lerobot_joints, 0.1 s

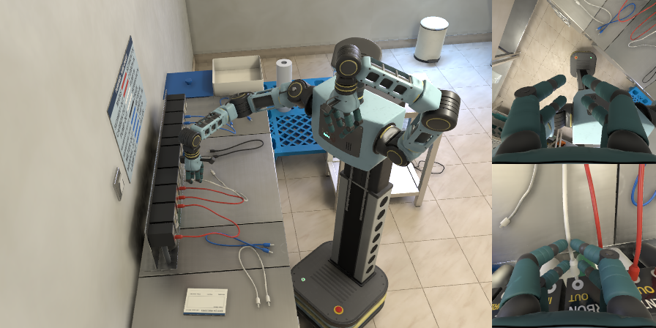R joints 45 58 -41 83 66 -95 -28, 506 -415 1025, 2 -1 -100, 74 67 0, 2, tips 18 -16 130, 19 2 130, -19 12 130, -19 -13 130. L joints 169 30 -119 83 -27 115 -40, 317 155 1500, 0 0 -100, 0 -100 0, 22, tips 19 19 131, 19 -19 131, -19 -19 131, -19 19 132. Torso joints 838. Base. Camera 1188 807 2325, -46 -59 -67, -76 65 -6
{"right_j1.pos": 45.0, "right_j2.pos": 58.2, "right_j3.pos": -40.9, "right_j4.pos": 83.2, "right_j5.pos": 66.0, "right_j6.pos": -94.6, "right_j7.pos": -28.2, "right_grip.pos": 2, "right_thumb_x.pos": 18.1, "right_thumb_y.pos": -15.9, "right_thumb_z.pos": 129.9, "right_index_x.pos": 18.6, "right_index_y.pos": 2.4, "right_index_z.pos": 130.0, "right_middle_x.pos": -18.6, "right_middle_y.pos": 12.4, "right_middle_z.pos": 129.9, "right_ring_x.pos": -18.6, "right_ring_y.pos": -13.1, "right_ring_z.pos": 130.2, "left_j1.pos": 168.5, "left_j2.pos": 29.7, "left_j3.pos": -119.4, "left_j4.pos": 83.1, "left_j5.pos": -27.0, "left_j6.pos": 115.2, "left_j7.pos": -40.0, "left_grip.pos": 19, "left_thumb_x.pos": 18.6, "left_thumb_y.pos": 18.8, "left_thumb_z.pos": 131.1, "left_index_x.pos": 18.6, "left_index_y.pos": -18.9, "left_index_z.pos": 131.1, "left_middle_x.pos": -18.6, "left_middle_y.pos": -19.4, "left_middle_z.pos": 131.3, "left_ring_x.pos": -18.6, "left_ring_y.pos": 19.4, "left_ring_z.pos": 131.5, "t1.pos": 838.4, "forward.pos": 0.0, "left.pos": 0.0, "turn_left.pos": 0.0}

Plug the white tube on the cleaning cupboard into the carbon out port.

{"right_j1.pos": 46.6, "right_j2.pos": 56.7, "right_j3.pos": -41.0, "right_j4.pos": 79.6, "right_j5.pos": 66.3, "right_j6.pos": -95.6, "right_j7.pos": -29.9, "right_grip.pos": 0, "right_thumb_x.pos": 18.2, "right_thumb_y.pos": -5.0, "right_thumb_z.pos": 125.7, "right_index_x.pos": 18.6, "right_index_y.pos": -14.3, "right_index_z.pos": 120.0, "right_middle_x.pos": -18.6, "right_middle_y.pos": -3.9, "right_middle_z.pos": 122.7, "right_ring_x.pos": -18.6, "right_ring_y.pos": 4.7, "right_ring_z.pos": 121.8, "left_j1.pos": 168.5, "left_j2.pos": 29.7, "left_j3.pos": -119.4, "left_j4.pos": 83.1, "left_j5.pos": -27.0, "left_j6.pos": 115.1, "left_j7.pos": -40.0, "left_grip.pos": 20, "left_thumb_x.pos": 18.6, "left_thumb_y.pos": 19.2, "left_thumb_z.pos": 131.6, "left_index_x.pos": 18.6, "left_index_y.pos": -19.5, "left_index_z.pos": 131.2, "left_middle_x.pos": -18.6, "left_middle_y.pos": -19.4, "left_middle_z.pos": 131.4, "left_ring_x.pos": -18.6, "left_ring_y.pos": 19.3, "left_ring_z.pos": 131.5, "t1.pos": 838.4, "forward.pos": 0.0, "left.pos": -0.1, "turn_left.pos": 0.0}
